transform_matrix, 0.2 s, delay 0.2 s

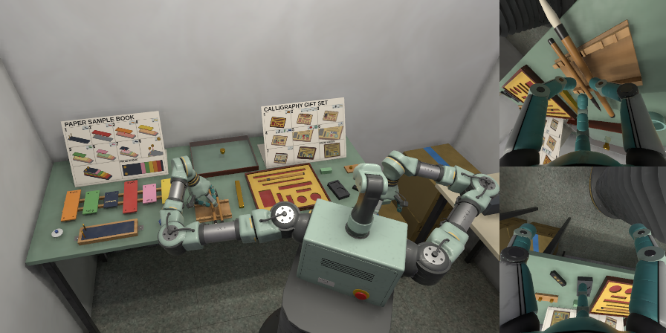R 372 -82 109, 0 0 -100, -31 95 0, 142, tips 0 -82 147, 71 41 147, -71 41 147. L 189 567 61, 23 -36 -91, -50 76 -43, 24, tips 0 20 147, 17 -10 146, -17 -10 147. Base. Camera -673 73 1159, 69 26 -67, 37 -93 1
right matrix: -0.950 -0.312 0.000 0.372 -0.312 0.950 0.001 -0.082 0.000 0.001 -1.000 0.109; gripper: 0.142; thumb: 0.000 -0.082 0.147; index: 0.071 0.041 0.147; middle: -0.071 0.041 0.147
left matrix: -0.836 -0.497 0.233 0.189 -0.549 0.757 -0.355 0.567 0.000 -0.425 -0.905 0.061; gripper: 0.024; thumb: 0.000 0.020 0.147; index: 0.017 -0.010 0.146; middle: -0.017 -0.010 0.147
base: 0.000 0.000 0.000

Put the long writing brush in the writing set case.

right matrix: -0.950 -0.312 0.000 0.371 -0.312 0.950 0.001 -0.082 -0.001 0.001 -1.000 0.109
left matrix: -0.836 -0.496 0.233 0.189 -0.548 0.758 -0.354 0.565 -0.001 -0.424 -0.906 0.056; gripper: 0.029; thumb: 0.000 0.024 0.147; index: 0.020 -0.012 0.146; middle: -0.021 -0.012 0.147
